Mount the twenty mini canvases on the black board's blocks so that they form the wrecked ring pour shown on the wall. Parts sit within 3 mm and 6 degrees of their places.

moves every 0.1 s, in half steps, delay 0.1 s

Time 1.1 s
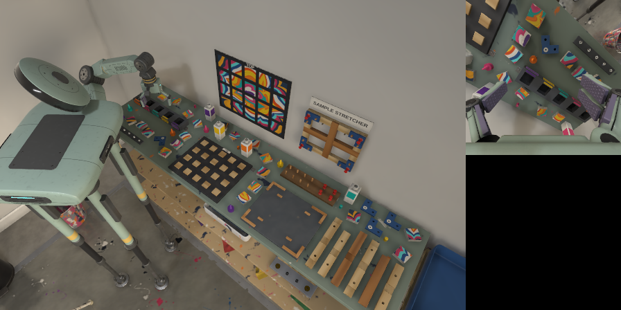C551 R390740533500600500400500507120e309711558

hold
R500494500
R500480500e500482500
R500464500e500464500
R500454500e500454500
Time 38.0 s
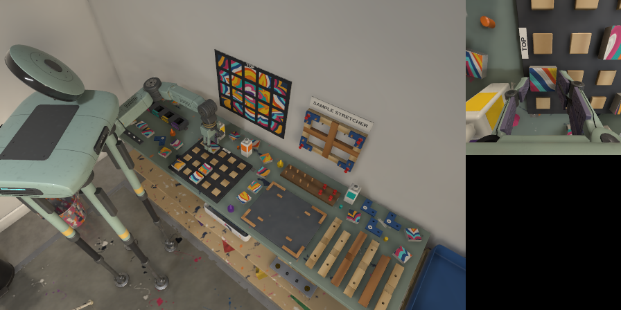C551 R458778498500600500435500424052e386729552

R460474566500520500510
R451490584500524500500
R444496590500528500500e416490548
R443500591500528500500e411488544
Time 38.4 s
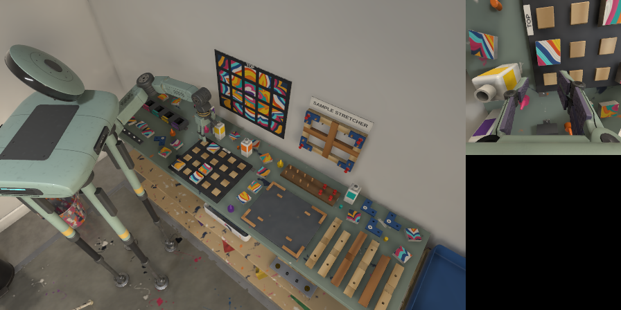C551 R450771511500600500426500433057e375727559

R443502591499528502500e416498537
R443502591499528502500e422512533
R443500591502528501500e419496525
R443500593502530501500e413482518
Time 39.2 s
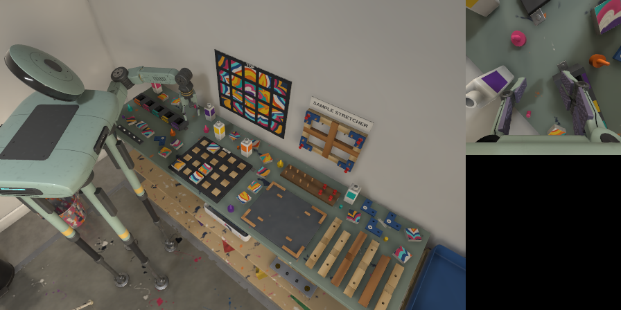C551 R426771550500600500405500469062e339725571

R443500591502528501500e432484498
R443500593502528501500e434492497
R446500590500528500500
R445502592500530500500
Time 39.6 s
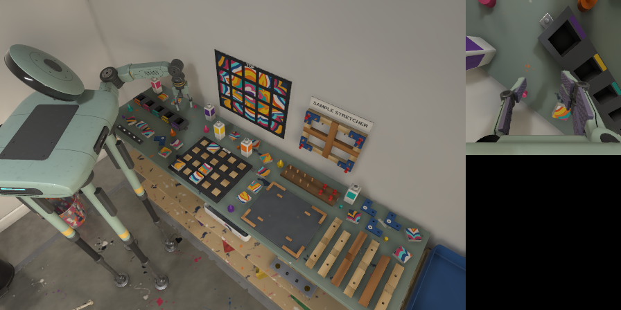C551 R414771570500600500400500490062e325725571

R443500593502530501500
R444502590502528501500e462492493
R449504583502524501500e465482490
R461516564502518501500e476494495
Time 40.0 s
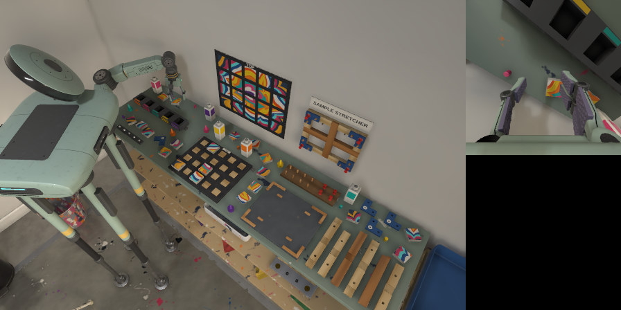C551 R402772589500600499401500511062e315727571

R475530540500512500500
R491540518
R498540506
R500528500502500501500
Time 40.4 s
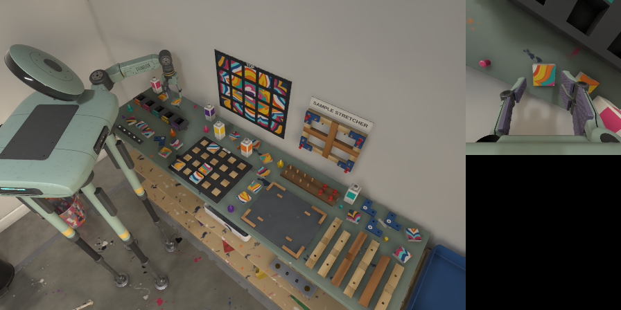C551 R396777599500600499402500521062e311728570

R500516500
hold
hold
hold
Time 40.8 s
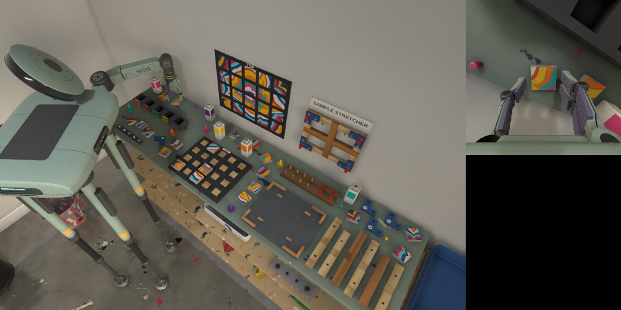C551 R396781599500600500402500521062e311730571

R498508499
R498516499
R498522499
R500520500
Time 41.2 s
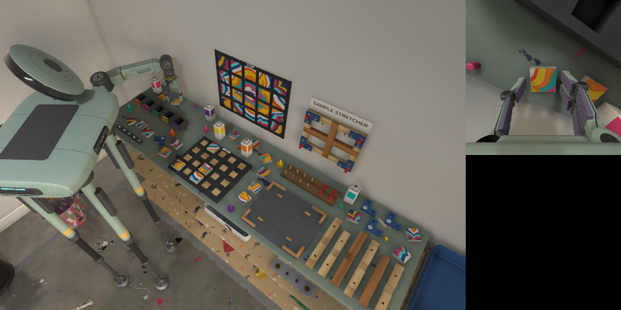C551 R396783599500600500402500521062e311731571

R500514500
R500510500500498500480
R500506500
R500504500500500500500
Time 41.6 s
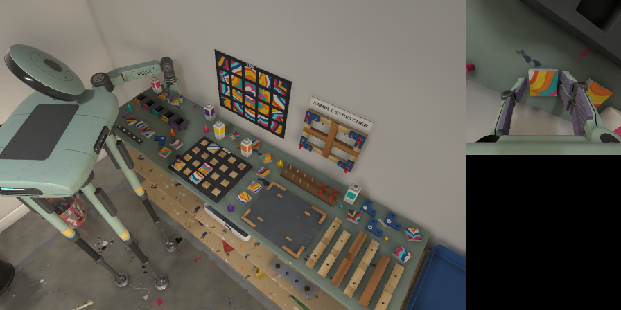C551 R396786599500600500402500520059e310732571

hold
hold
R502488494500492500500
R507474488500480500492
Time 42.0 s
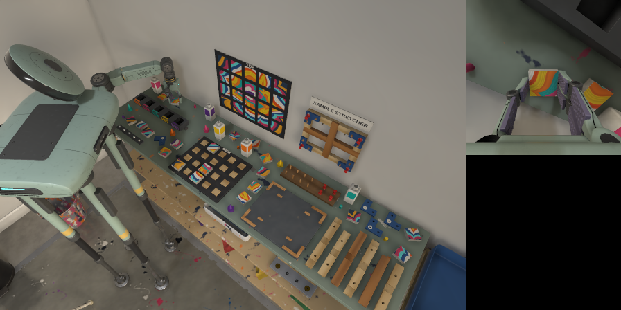C551 R396786598500600500402500518049e310732571

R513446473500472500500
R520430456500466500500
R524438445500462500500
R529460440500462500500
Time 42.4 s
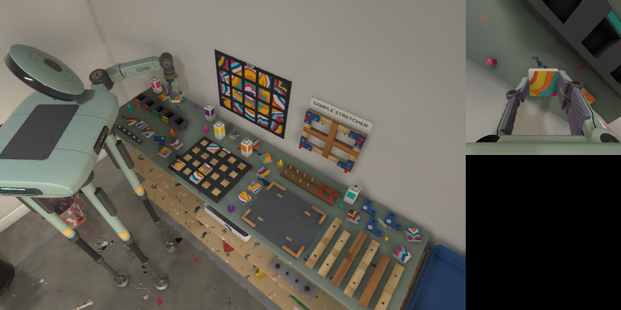C551 R399775592500600500400500497049e312726570

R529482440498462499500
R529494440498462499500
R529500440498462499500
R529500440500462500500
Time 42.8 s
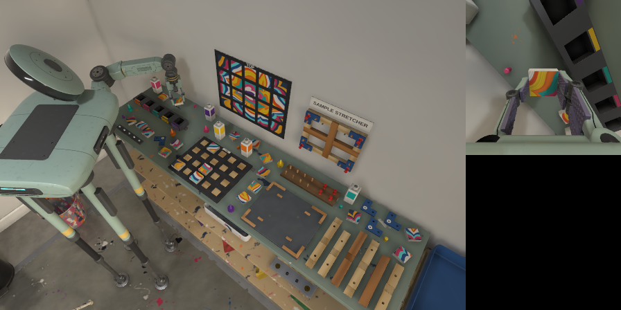C551 R405771579500600500405500469050e315721569

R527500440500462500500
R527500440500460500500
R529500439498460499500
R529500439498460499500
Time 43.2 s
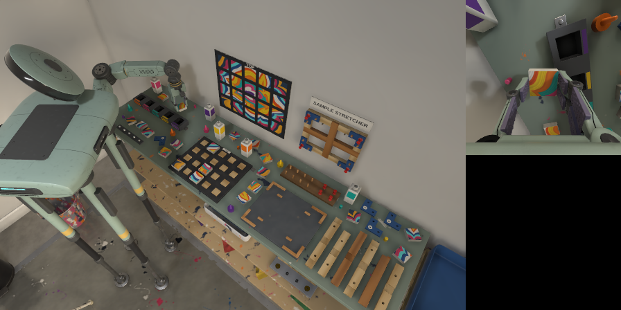C551 R411771566500600501418500443049e320717569

R529500440500462500500e531488498
R527500440500462500500e537508504
R530500437498462499500e540508503
R529500439498462499500e540492497
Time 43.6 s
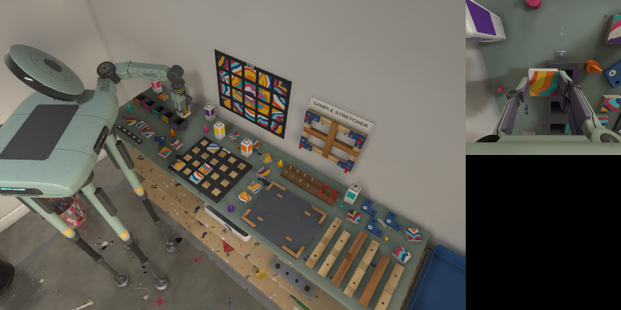C551 R417771553500600500437500423049e327715568

R529500439500460500500e541490495
R529500439500460500500e545508501
R529500440498460499500e546510499
R527500440498462499500
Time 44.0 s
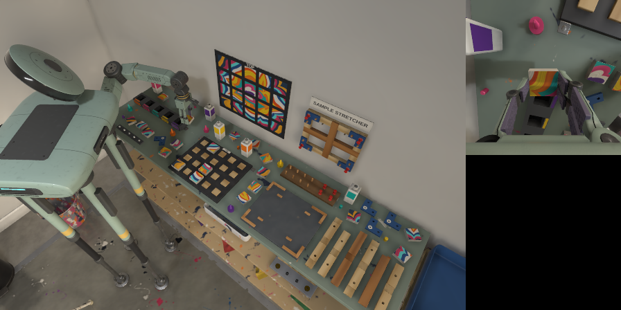C551 R423771540500600500461500408049e337714568

R527498438500462500500e548490489
R529498439500462500500e552508493
R529500440500460500500e553508491
R529502439500460500500e551498486
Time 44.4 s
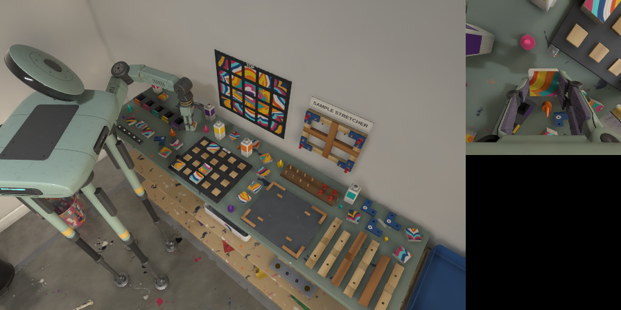C551 R429771526500600500489500401049e347714566

R527500438500460500500e555506486
R527500440498462499500e553512487
R529500440498462499500e553500481
R529500439500462500500e549486475
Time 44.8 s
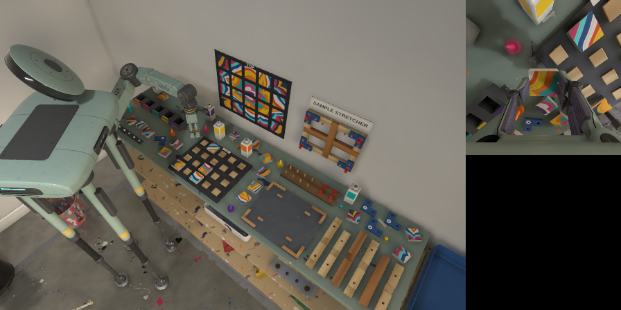C551 R435771513500600500518500402049e358715563

R529500439501462498500e552492474
R529500439501460498500e557512476
R529500440498460499500e554510474
R527500440498462499500e550496468
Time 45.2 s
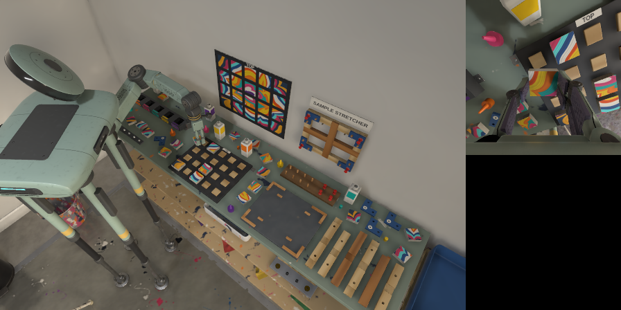C551 R442771500500600500545500411049e370715558

R526500441500462500500e545486464
R525500443500462500500e545502469
R520508456500464500500e541522478
R514516471500468500500e529522488
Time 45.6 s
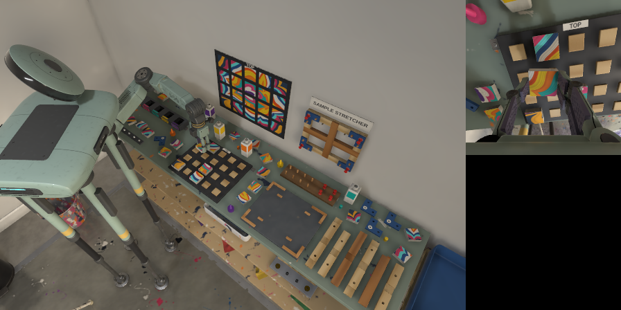C551 R447771488500600500568500427049e380714551

R507528488498480499500
R502534496
R500530500
R500516500
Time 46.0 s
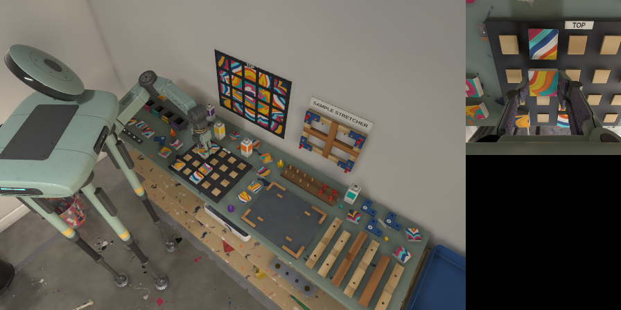C551 R448777485500600499576500435049e384718550

hold
hold
R500500500
R500500500502500501500
hold
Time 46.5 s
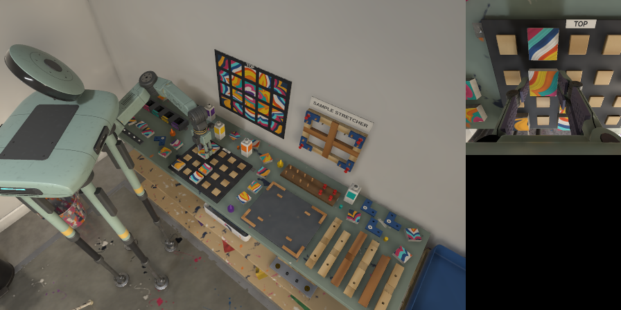C551 R448779485500600499576500435049e384719550

R500500500
R500508500
R499514502
R500518500
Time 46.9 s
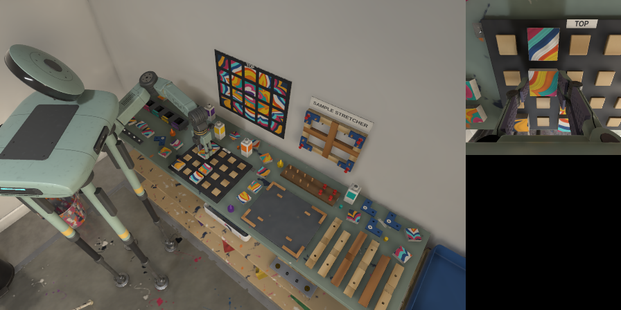C551 R448780485500600500576500435049e385719550

R500518500
R500516500
R500512500
R500506500
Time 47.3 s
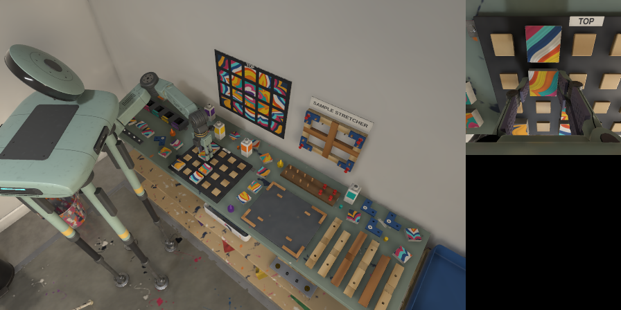C551 R448783486500600500576500435049e385721550

hold
R500502500500498500500
hold
R500502500500500500500
R500502500500500500510
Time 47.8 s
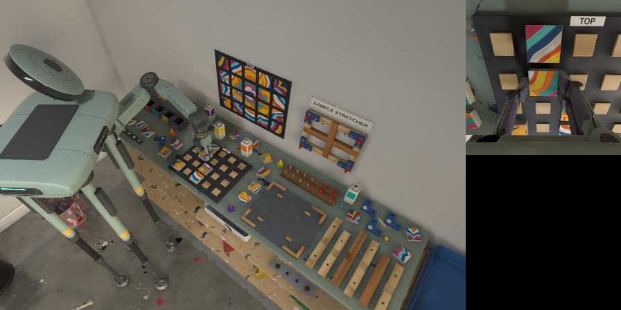C551 R448783486500600500577500436049e385721550

R500502500500500500503
hold
hold
hold
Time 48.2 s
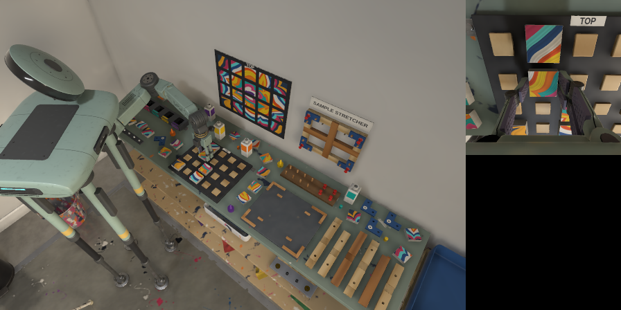C551 R448784486500600500577500436052e385721550

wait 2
R500488500
R499474502
R494452509500498500500
R487438521500494500510
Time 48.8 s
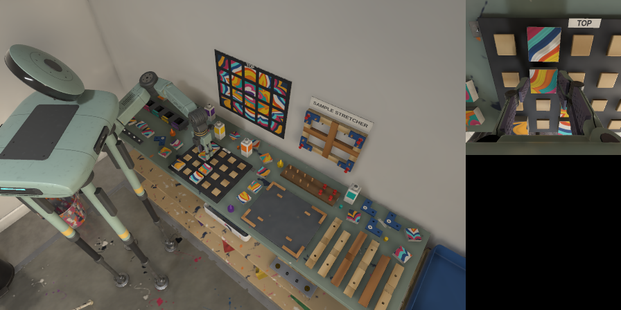C551 R448780486500600500577500436052e384720550

R473448545500486500500
R459476570500476500500
R449492587500470500500e419498549
R445498592499468502500
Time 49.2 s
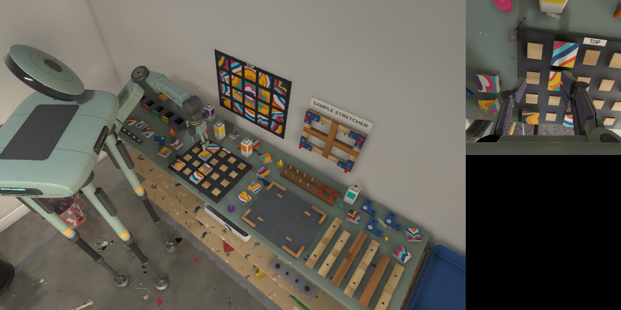C551 R441771497501600500585499447062e375715555

R443502591499466502500
R443500593502466501500
R444500594502466501500
R444500596499466502500
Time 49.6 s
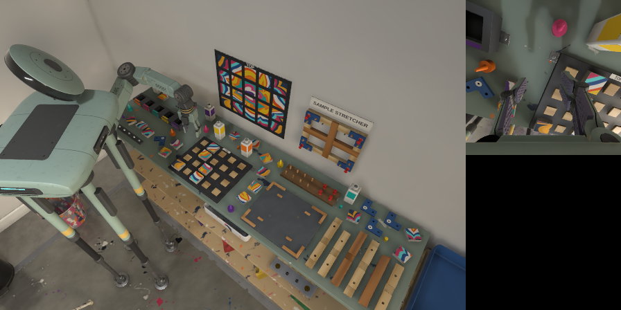C551 R429771517501600500595499469062e355715564

R444502594499466502500e408508519
R444500594502466501500e413508512
R444500596502466501500
R445500592499468502500
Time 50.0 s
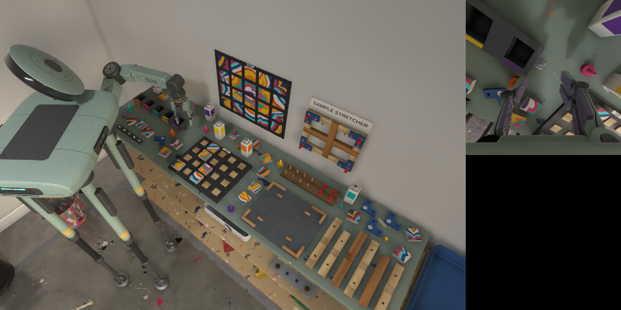C551 R417771538501600500600499494062e335716569

R445502592499468502500
R441500597502466501500
R443500593502466501500
R445500592502466501500
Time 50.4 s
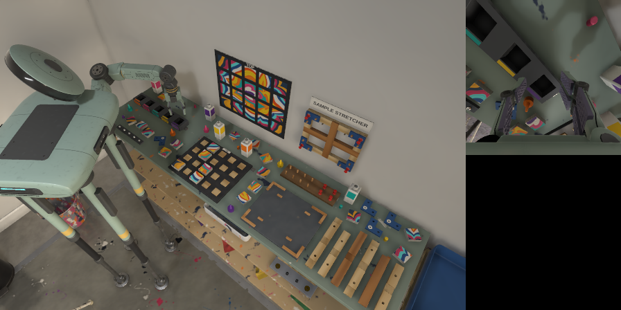C551 R405771558500600500598500519062e317717568

R444500594500466500500e447510492
R444500596500466500500
R444502596502466501500
R445502592502466501500
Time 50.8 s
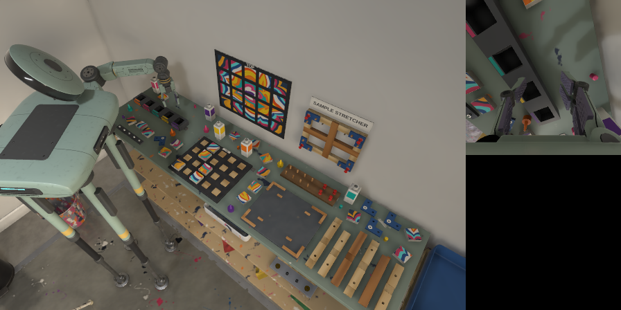C551 R393771578501600499590500543062e305718566

R443500591502466501500
R443500593500466500500
R444500594502468501500
R450502585502472501500
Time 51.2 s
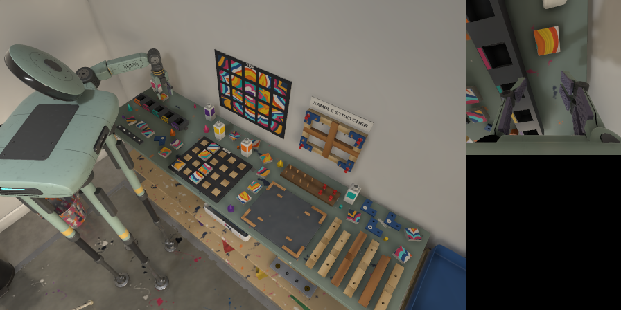C551 R380771600501600499575500566062e298719564

R460516566502478501500
R476530542500486500500
R489540521
R498540506
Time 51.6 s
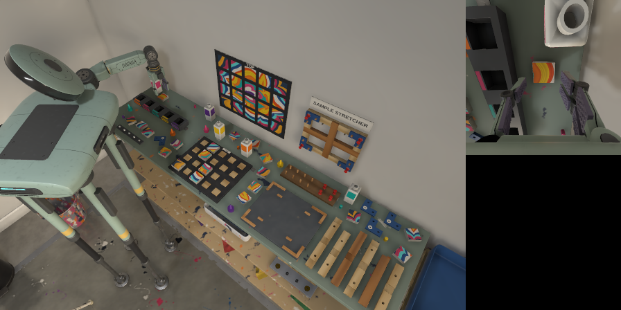C551 R374776610500600499567500574062e297721564

R501530498502500501500e495518502
R501516498e498516504
R500506500e499506502
hold
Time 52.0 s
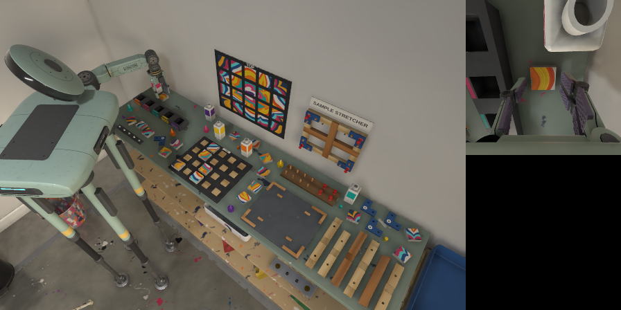C551 R374781611500600500567500574062e296725565

hold
hold
R500506500
R500514500
R500520500
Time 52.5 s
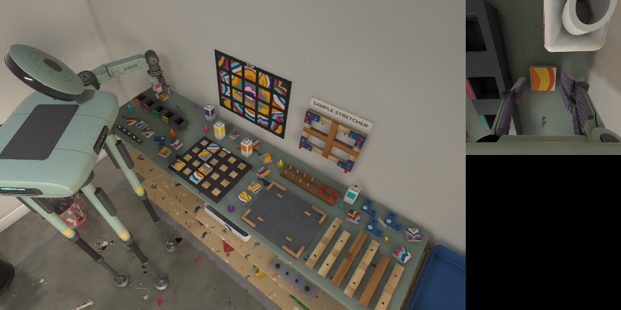C551 R374782610500600500567500574062e296725565

R500518500
R500514500
R500510500500498500480
R500506500
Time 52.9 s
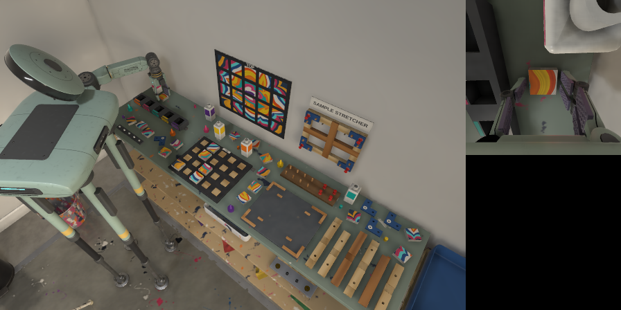C551 R374786610500600500567500575062e296727565

hold
R500500500
hold
hold
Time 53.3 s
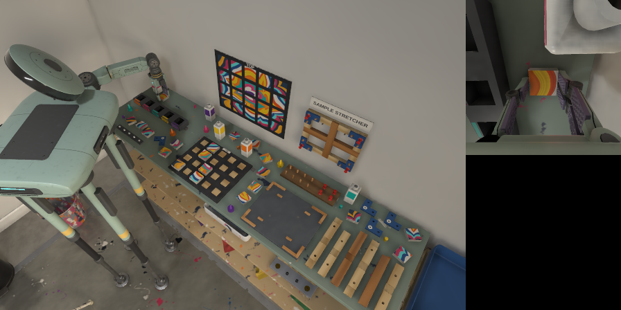C551 R374786610500600500566500575050e296727566

hold
R500502500500500500492
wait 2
R500488500
R500470500
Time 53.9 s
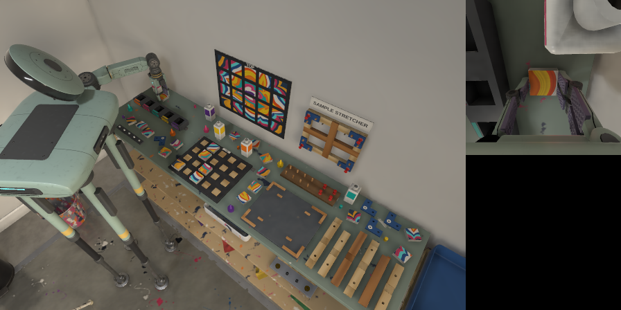C551 R374786610500600500566500575049e296727566

R500438500
R500412500
R500398500
R500404500
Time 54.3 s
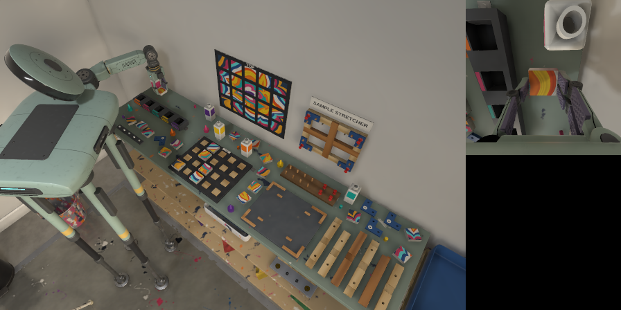C551 R374772611500600500566500575049e297721564

R500428500
R500456500
R500480500
hold
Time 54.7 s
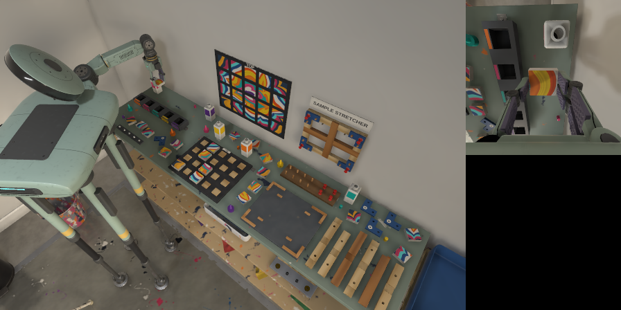C551 R374758611500600500566500575049e299714563

hold
R500502500
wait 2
B499499500
B496495500
B491490500
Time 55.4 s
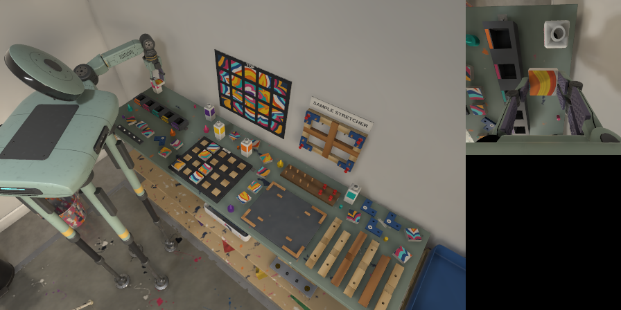C551 R374758610500600500566500575049e299713562

B486485500
B481480500
B477476499
B473471499
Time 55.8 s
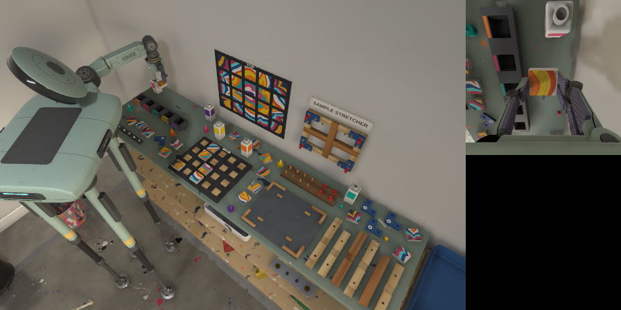C551 R379758605500600500566500575049e305713557

B470467500
B467463500
B465462499
B463459499
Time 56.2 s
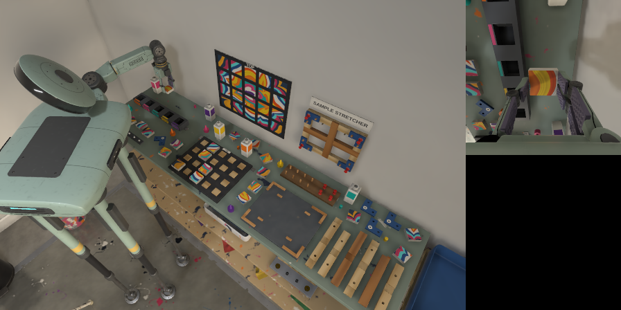C551 R392758591500600500566500575049e317713543

B461458500
B460457500
B459456499
B460456499
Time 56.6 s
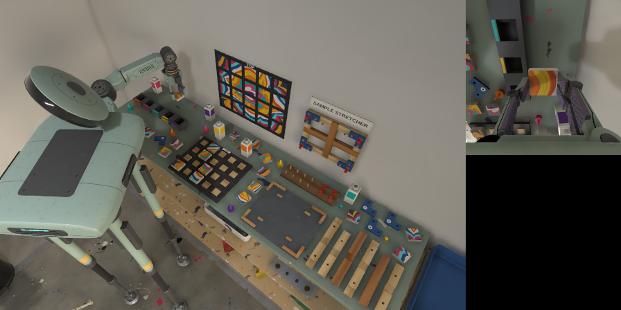C551 R409758573500600500567500575049e334713526

B461457499
B463459500
B464461500
B466464500
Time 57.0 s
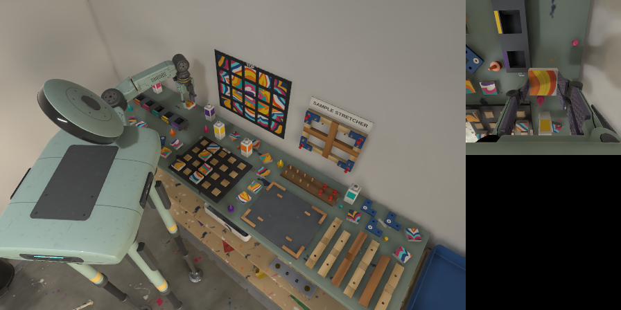C551 R427758555500600500567500574049e352713508

B469467499
B473471499
B477475500
B481479500
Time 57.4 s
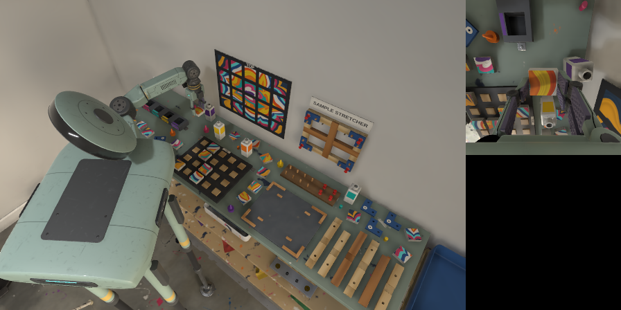C551 R442758539500600500567500574049e367713491

B486484500
B490490500
B495495500
hold
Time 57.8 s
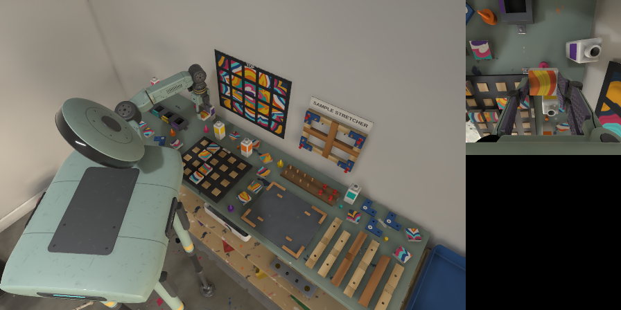C551 R447758533500600500567500574049e372713486

hold
hold
hold
R501498498
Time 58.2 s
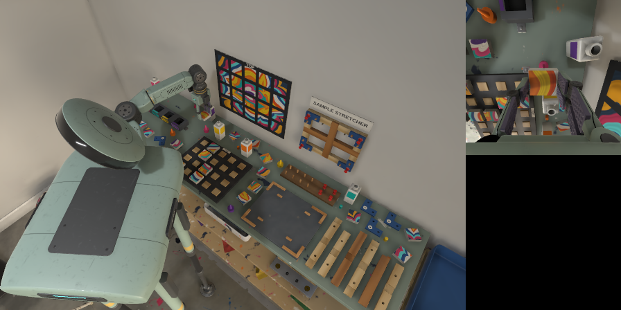C551 R447758533500600500567500574049e372713486

R503496493
R510492480
R523492453
R538494429500498500500
